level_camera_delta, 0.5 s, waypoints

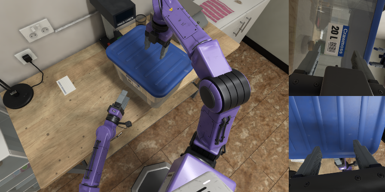R 47 554 491, -10 99 -4, 79 5 -61, 70. L -96 776 382, 41 -6 91, -4 -100 -4, 72. Camera 905, 0 90 44, 100 0 0

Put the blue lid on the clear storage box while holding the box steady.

R500502501500500500500 L500498497
